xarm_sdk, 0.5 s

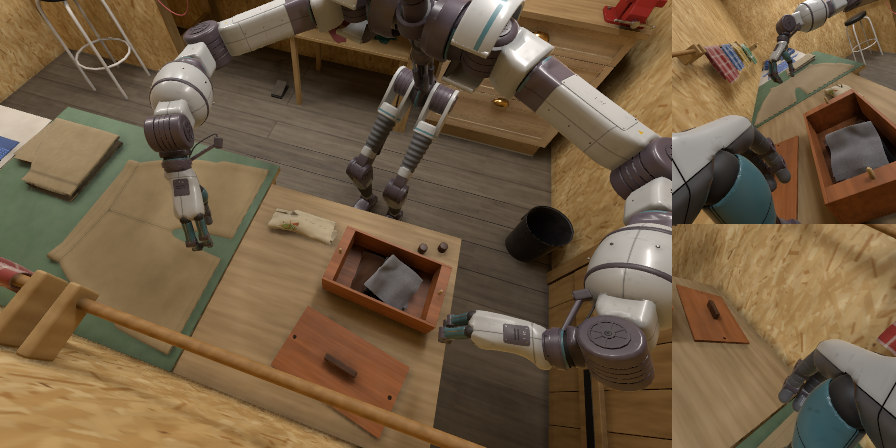R 855 -132 948, 13 14 -98, 69 70 19, 57, tips 21 19 153, 30 97 154, 6 97 154. L 709 520 988, 6 -16 -99, -39 90 -17, 44, tips 21 -26 153, 30 -90 155, 6 -90 154. Camera 974 356 1690, -40 -27 -88, -59 81 2
right.set_servo_cartesian([854.6, -131.9, 948.3, 168.9, -0.1, 135.7])
right.set_gripper_position(409)
right.move_thumb(21.2, 19.4, 153.4)
right.move_index(30.1, 96.9, 154.4)
right.move_middle(5.6, 97.1, 154.3)
left.set_servo_cartesian([709.0, 520.0, 988.2, -170.3, -0.7, -156.5])
left.set_gripper_position(316)
left.move_thumb(21.4, -25.6, 153.0)
left.move_index(29.8, -90.0, 154.6)
left.move_middle(5.6, -90.4, 154.2)

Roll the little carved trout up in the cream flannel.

right.set_servo_cartesian([793.2, -90.2, 948.4, 171.8, -0.2, 128.7])
right.set_gripper_position(498)
right.move_thumb(21.2, 12.8, 153.3)
right.move_index(30.1, 102.8, 154.4)
right.move_middle(5.6, 103.8, 154.3)
left.set_servo_cartesian([708.9, 519.9, 988.5, -170.3, -0.7, -156.5])
left.set_gripper_position(315)
left.move_thumb(21.3, -25.7, 153.0)
left.move_index(29.8, -89.9, 154.6)
left.move_middle(5.5, -90.8, 153.8)
